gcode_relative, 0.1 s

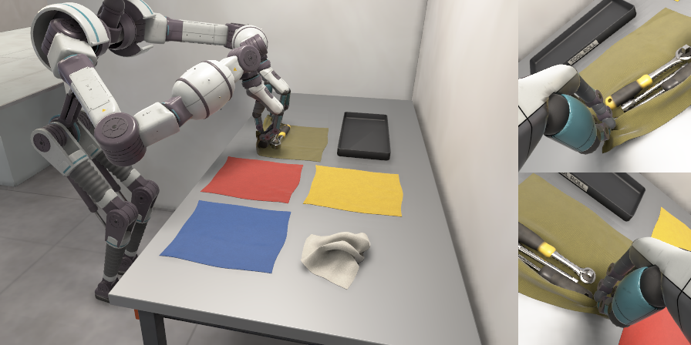R 725 -149 925, -26 0 -96, 96 2 -26, 0, tips 23 57 150, 32 67 154, 6 65 153. L 711 87 918, -14 0 -99, -99 8 14, 0, tips 22 -59 149, 33 -67 154, 6 -61 151. Base. Camera 1040 -1446 1435, -22 87 -44, 97 24 0

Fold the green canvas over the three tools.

T2 G91 G1 X0.8 Y0.2 Z0.0 A0.5 B0.5 C0.0 S0.0
